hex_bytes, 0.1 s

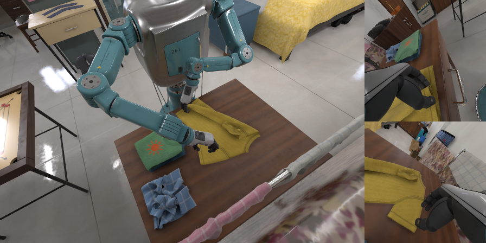R 12 627 310, 1 100 0, 100 -1 2, 32, tips 15 24 124, 21 70 126, 4 70 126. L -49 689 596, 7 99 14, 44 -16 88, 30, tips 15 -24 125, 21 -69 126, 4 -69 125. Base. Camera 1430, -10 81 58, 99 12 0

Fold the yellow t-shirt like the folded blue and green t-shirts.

800800800800800800AA98008008008008008008008008008048068038387FF800AFD800800800800800800800800800800800800
